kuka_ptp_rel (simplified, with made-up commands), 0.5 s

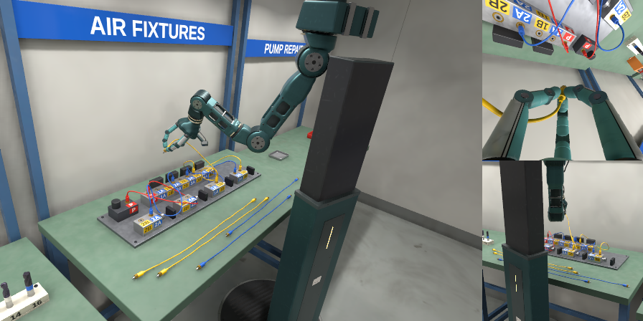R joints -50 19 106 -19 -108 -56, 400 382 246, 23 64 -74, -35 76 55, 6, tips 0 -12 151, 10 6 151, -9 5 151. Torso joints 831. Base. Camera -656 835 730, 72 -56 -41, -57 -81 12

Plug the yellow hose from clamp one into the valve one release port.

PTP_REL {A1 -6.01, A2 11.99, A3 -25.90, A4 -19.37, A5 10.57, A6 -28.80}
GRIP(32.5)
